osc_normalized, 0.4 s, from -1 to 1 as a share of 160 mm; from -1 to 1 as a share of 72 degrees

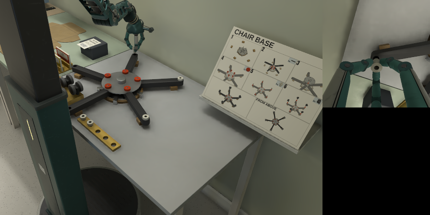R 552 265 870, -3 0 -100, -100 7 3, 19, tips 0 -17 152, 15 9 152, -17 10 151. Base. Camera -430 -895 1640, 57 55 -61, 71 -70 4

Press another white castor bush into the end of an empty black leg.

[-0.008, -0.004, -0.109, 0.000, 0.003, -0.001, 0.94, 0.000, -0.006, 0.000, 0.000, 0.000, 0.000, 0.000, 0.000, 0.000, 0.000, 0.000, 0.000]
